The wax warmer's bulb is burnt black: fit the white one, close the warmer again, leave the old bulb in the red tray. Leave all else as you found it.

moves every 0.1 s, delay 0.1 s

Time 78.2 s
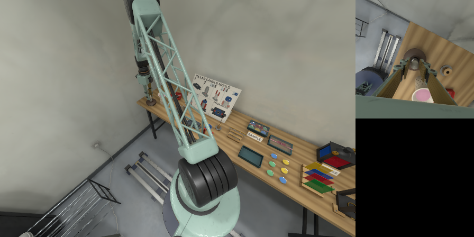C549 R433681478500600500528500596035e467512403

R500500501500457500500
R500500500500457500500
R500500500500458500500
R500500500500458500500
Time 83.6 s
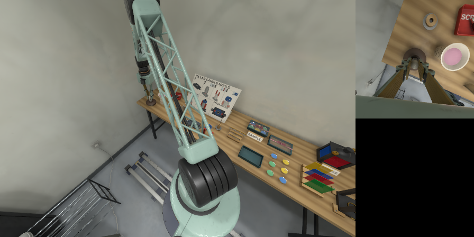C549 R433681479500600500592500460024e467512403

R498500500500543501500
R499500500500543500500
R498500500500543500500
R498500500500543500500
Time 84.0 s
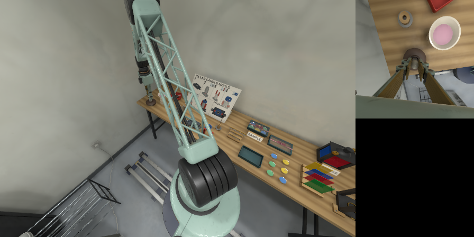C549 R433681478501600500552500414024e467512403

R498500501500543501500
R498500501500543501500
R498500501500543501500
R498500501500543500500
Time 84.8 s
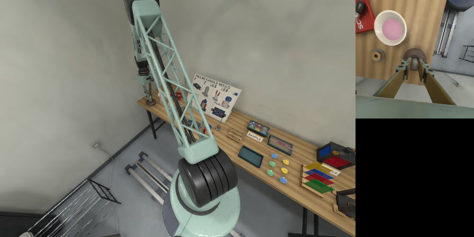C549 R433681478501600500436500424024e467513403

R499500502501543501500
R499500502501543500500
R499500502500543500500
R499500502501543500500
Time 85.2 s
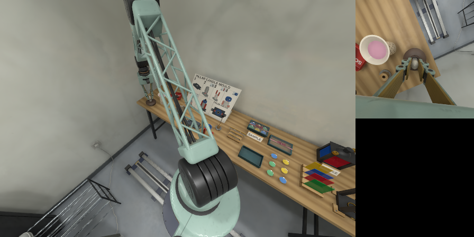C549 R433681478501600499403500475024e467513403

R499500502501543500500
R500500502501543500500
R500500503500543501500
R500500502501543500500
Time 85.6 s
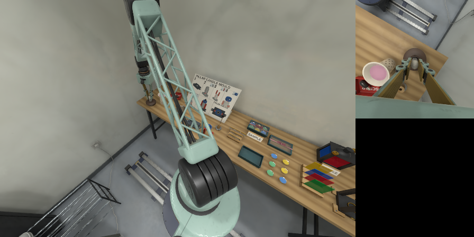C549 R433681478500600499407500536024e467513403

R500500502501543500500
R500500502501543500500
R501500502500543500500
R501500502500543500500
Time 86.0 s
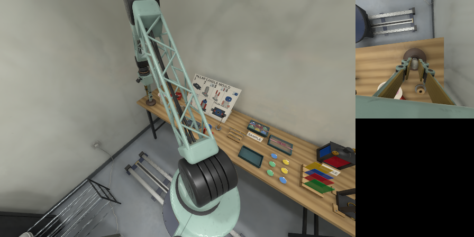C549 R433681478500600499445501584024e467513403

R501500501501543500500
R501500501501543500500
R501500501500543499500
R501500501500543500500
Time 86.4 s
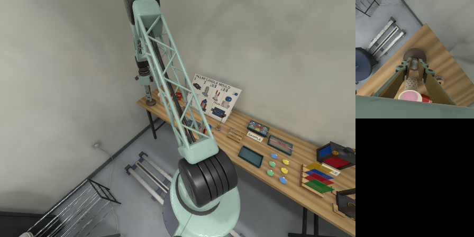C549 R433681478500600500504500600024e467513403

R501500501500544500500
R501500501500543500500
R501500501500543499500
R501500500500538499510
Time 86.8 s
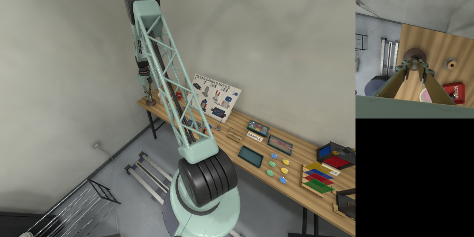C549 R433682478499600500562501579024e467513403

R501499500500522500500
hold
hold
R499501500500494500500
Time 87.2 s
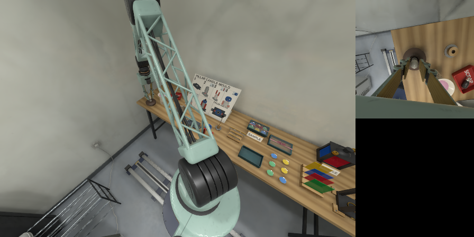C549 R433681479499600500581501559034e467513403

R500501500500479500500
R500500500500465500500
R500500500500459500500
R500500500500457500500
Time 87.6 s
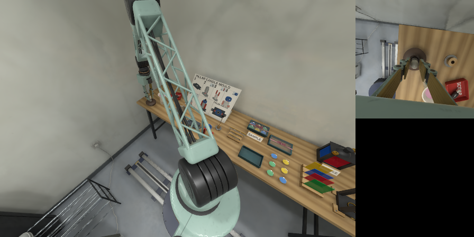C549 R433681479500600500556500583034e467513403

R500500500500457500500
R500500500500458500500
R500500500500458500500
R500500500500458500500
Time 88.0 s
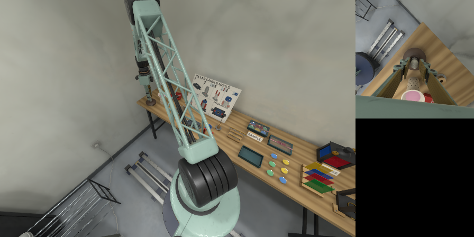C549 R433682479500600500497500600034e467513403

R500500500500458500500
R500500500500458500500
R500500500500457500500
R500500500500457500500
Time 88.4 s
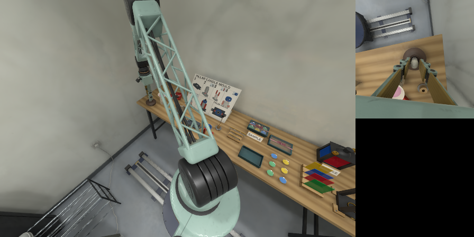C549 R433682479500600500439500580034e467513403

R500500500500458500500
R500500500500458500500
R500500500500458500500
R500500500500458500500
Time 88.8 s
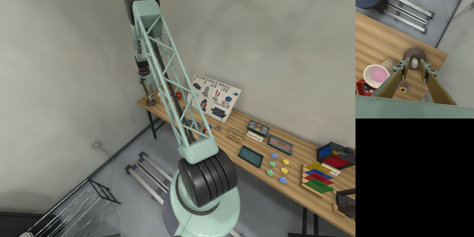C549 R433682479500600500404500529034e467513403

R500500500500458500500
R500500500500458500500
R500500500500458500500
R500500500500457500500
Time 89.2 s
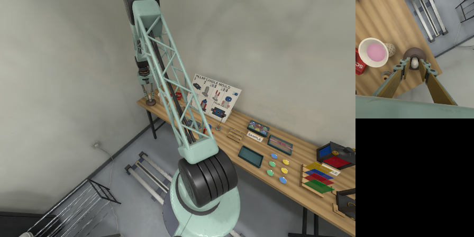C549 R433682479500600500405500468034e467513403

R500500500500457500500
R500500500500458500500
R500500500500458500500
R500500500500458500500
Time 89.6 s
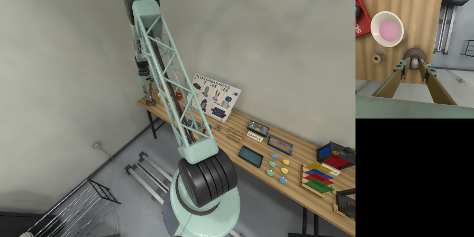C549 R433682478500600500441500419034e467513403

R500499500500458500500
R500500500500458500500
R500500500500458500500
R500500500500457500500
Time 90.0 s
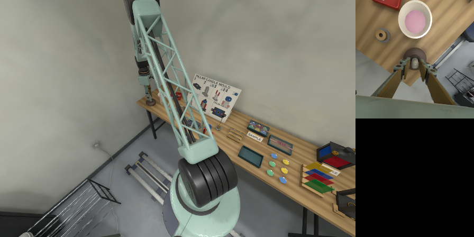C549 R433681478500600500499500400034e467513403

R500500500500458500500
R500500500500458500500
R500500500500458500500
R500500500500458500500
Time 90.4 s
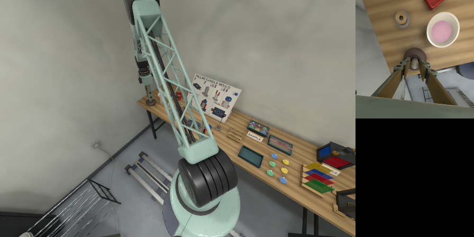C549 R433682478500600500557500418034e467513403

R500500500500457500500
R500500501500457500500
R500500500500458500500
R500500500500458500500
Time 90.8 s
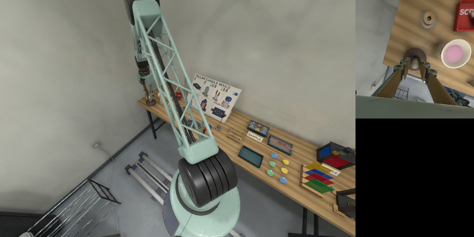C549 R433681479500600500595500467034e467513403

R500500500500458500500
R500500500500466500500
R500500500500482500500
hold
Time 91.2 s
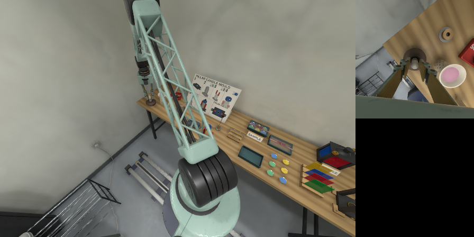C549 R433681479500600500598500520034e467513403

hold
R500500500500501500485
hold
R500500500500500500500
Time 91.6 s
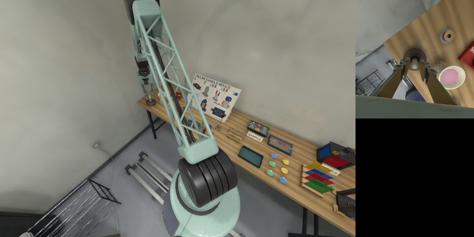C549 R433681479500600500598500521034e467513403

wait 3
R500500500500500500493
hold
hold
R500500500500517500504
R500500500500534500500
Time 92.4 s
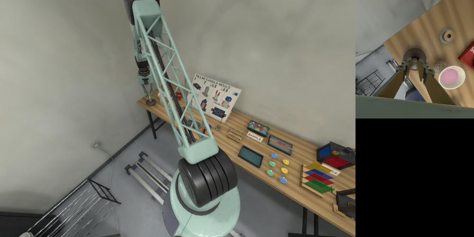C549 R433681479500600500598500521024e467513403

R500500500500542500500
R500500500500542500500
R500500500500543500500
R500500500500543500500
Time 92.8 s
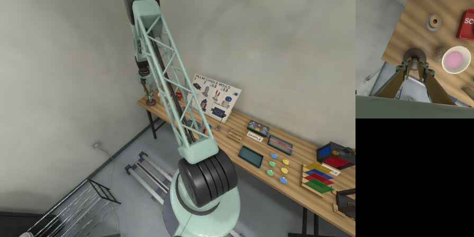C549 R433682479500600500594500467024e467513403

R499500500500542500500
R499500500500542500500
R499500500500542500500
R499500500500542500500
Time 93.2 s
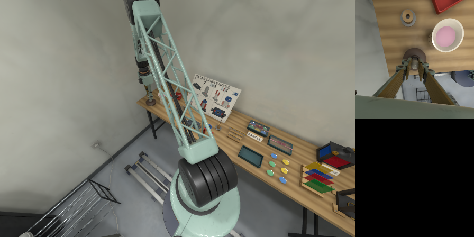C549 R433682478500600500557500418024e467513403

R499500501500542500500
R499500501500542500500
R499500501500542501500
R499500501501543501500
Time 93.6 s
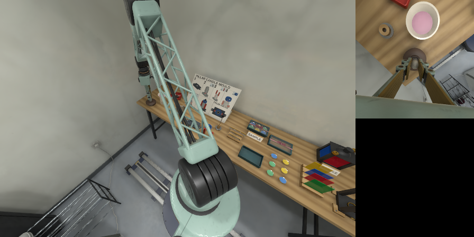C549 R433682478501600500500500400024e467513403

R499500501500543500500
R499500501500542500500
R499500501500542500500
R499500501501543501500
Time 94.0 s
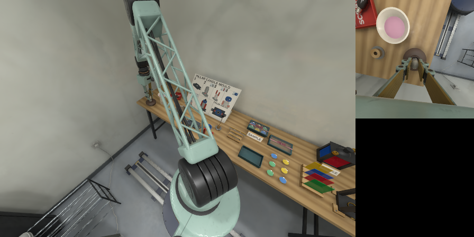C549 R433682478501600499441500419024e467513403

R499500502501543500500
R499500502501542500500
R499500502501542500500
R500500502501542501500
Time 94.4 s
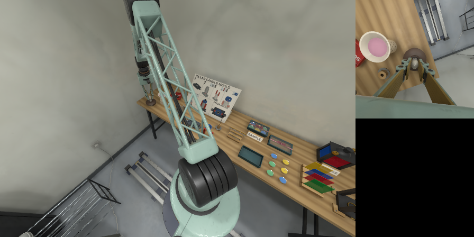C549 R433682478501600499405500469024e467513403

R500500502501542500500
R500500502500542500500
R500500502500542500500
R500500502501543500500
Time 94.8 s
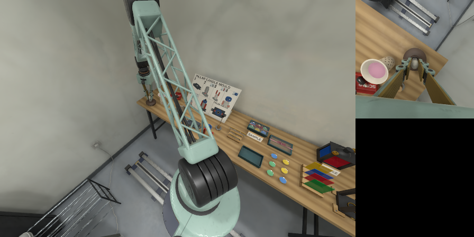C549 R433682478500600499404501529024e467513403

R500500502501543500500
R500500501501543500500
R500500501500542500500
R501500501500542500500
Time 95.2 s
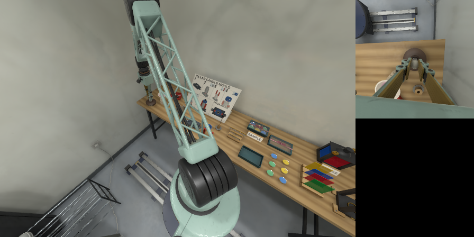C549 R433682478500600500440500580024e467513403

R501500501500542500500
R501500501501542500500
R501500501500542500500
R501500501500542500500
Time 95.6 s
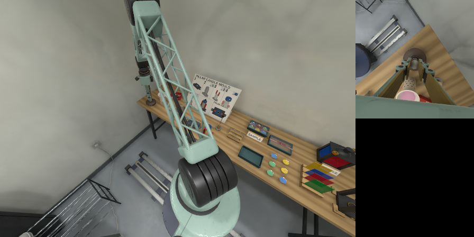C549 R433682478500600500497500600024e467513403

R501500501500542500500
R501500500501543499500
R501500500500543499500
R500500500500537499511
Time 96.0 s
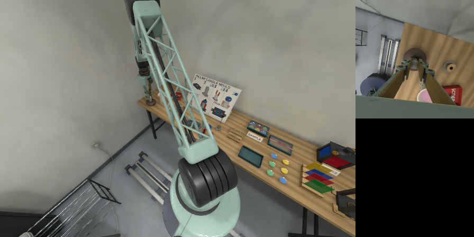C549 R433682478499600500556500583024e467513403

R501500500500521500500
R500500500500507500500
hold
R499500500500495500500
